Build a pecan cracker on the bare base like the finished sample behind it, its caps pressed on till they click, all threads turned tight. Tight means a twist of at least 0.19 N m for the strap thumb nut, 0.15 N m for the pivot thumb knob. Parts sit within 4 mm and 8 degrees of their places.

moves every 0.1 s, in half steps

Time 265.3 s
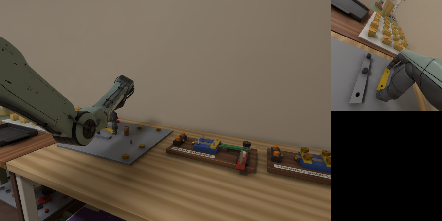C515 R429587490500600500431500572056t519506649i519608650m508552581r487550572e432552391

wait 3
Rt500504500i501496500m500500499
Rt500501500i500499500m500500499
Rt500499500i500501500m500500501
Rm500500501
Rt500499500i500501500
Rt500499500i500501500
Rt500496500i500504500
Rt500494500i500505500m500500503r500499503
Rm500500506r500499505
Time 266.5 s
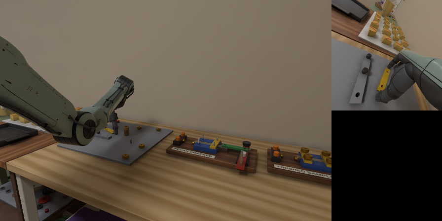C515 R429587490500600500431500572064t519500649i519613650m508552582r487549573e432552391

Rm500500506r500499506
Rm500500504
Rm500500502r500500502
Rr500500501
Rm500500501r500500501
hold
R500498500
R503494500
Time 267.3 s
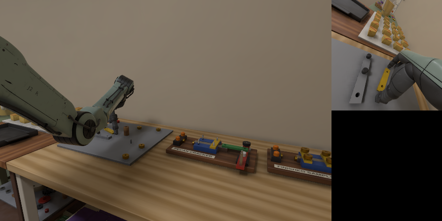C515 R429587490500600500431500572067t519497649i519615650m508552589r487548580e432552391

R503488500
R500480500
R500476500
R499478501
R499486501
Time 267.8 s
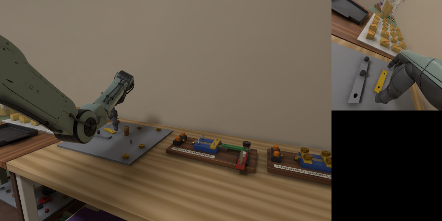C515 R429582490500600500431500573067t519497649i519615650m508552589r487548580e432551392

R499496501
R500506500
R499510499
R499510499
R500508500
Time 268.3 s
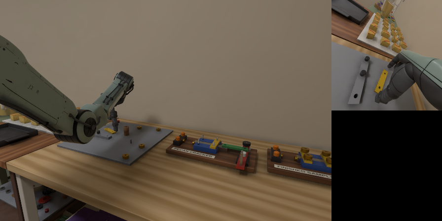C515 R429583490500600500431500572067t519497649i519615650m508552589r487548580e432551392

R500506500
hold
hold
hold
R500504500
R501510501
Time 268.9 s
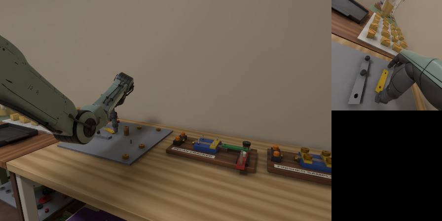C515 R429585490500600500431500573067t519497649i519615650m508552589r487548580e432551392

R503514500
R501514499
R500512500
R499508501
hold
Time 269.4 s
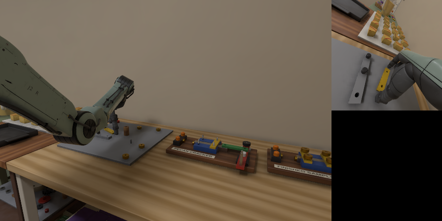C515 R429587490500600500431500572067t519497649i519615650m508552589r487548580e432552391

hold
Rt500502500i500499500
Rt500505500i500496500
hold
Rt500505500i500495500
Rt500505500i500495500
Rt500505500i500495500
Rt500505500i500495500
Rt500506500i500495500
Rt501504501i501496501r500500499
Rt501506501i501495501m500500497r500500497
Rm500500496r500500496
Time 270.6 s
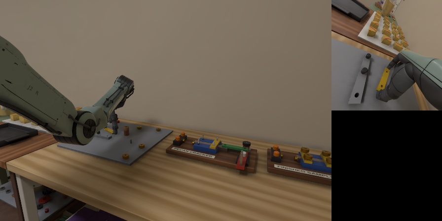C515 R429587490500600500431500573057t519505649i519608650m508552587r487548577e432552391

Rt500506500i500494500m500500496r500500496
Rm500500496r500500497
Rm500500496r500501497
hold
R501502499m500501497r500501498
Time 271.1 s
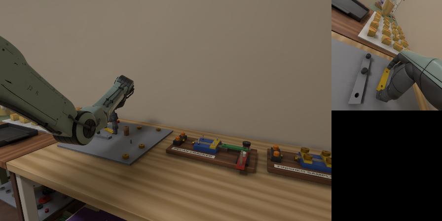C515 R429587490500600500431500572056t519505649i519607650m508552582r487549573e432552391

R506502497
R508502497
R511502497
R511502497
hold
